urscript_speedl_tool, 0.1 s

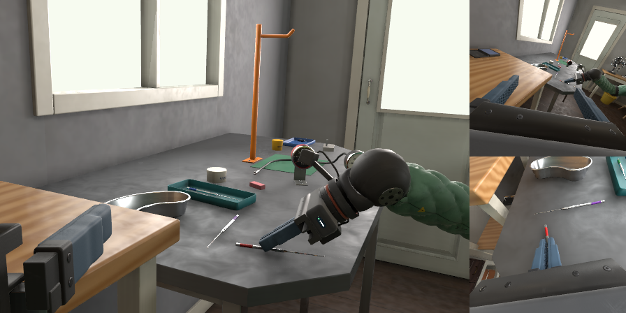R 68 287 670, -77 62 19, 24 0 97, 4. L -138 98 238, 2 8 100, 100 -5 -2, 110. Camera 305, 1 21 98, 100 -4 0

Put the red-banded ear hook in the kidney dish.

speedl(in_tool([0.172, 0.022, -0.015, 0.27, -0.01, -0.22]), a=5) # right
rq_move(255) # right
speedl(in_tool([0.000, 0.000, 0.000, 0.00, 0.00, 0.00]), a=5) # left
rq_move(0) # left
